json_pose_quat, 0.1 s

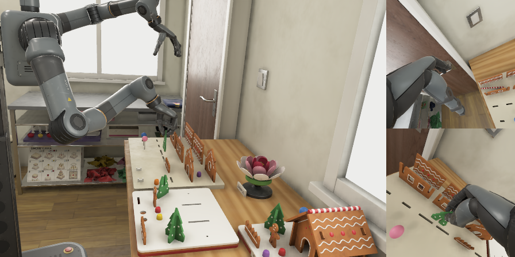R 522 -192 120, 1 1 -100, 98 -18 1, 1, tips 17 36 123, 24 54 124, 6 53 125, -13 40 60. L 606 37 428, 0 0 -100, -100 0 0, 96, tips 17 13 122, 29 -106 123, 6 -107 125, -18 -107 121. Base. Camera 28 -1312 513, 46 84 -29, 88 -46 8
{"right": {"position": [0.522, -0.192, 0.120], "rotation": [0.001, 0.769, 0.639, 0.006], "gripper": 0.001, "thumb": [0.017, 0.036, 0.123], "index": [0.024, 0.054, 0.124], "middle": [0.006, 0.053, 0.125], "ring": [-0.013, 0.040, 0.060]}, "left": {"position": [0.606, 0.037, 0.428], "rotation": [0.001, 0.707, -0.707, 0.000], "gripper": 0.096, "thumb": [0.017, 0.013, 0.122], "index": [0.029, -0.106, 0.123], "middle": [0.006, -0.107, 0.125], "ring": [-0.018, -0.107, 0.121]}, "base": [0.000, 0.000, 0.000]}

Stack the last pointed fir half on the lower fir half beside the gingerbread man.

{"right": {"position": [0.520, -0.239, 0.135], "rotation": [0.004, 0.735, 0.678, 0.008], "gripper": 0.000, "thumb": [0.018, 0.044, 0.121], "index": [0.024, 0.050, 0.123], "middle": [0.006, 0.048, 0.123], "ring": [-0.013, 0.041, 0.058]}, "left": {"position": [0.606, 0.036, 0.428], "rotation": [0.000, 0.707, -0.707, 0.000]}}
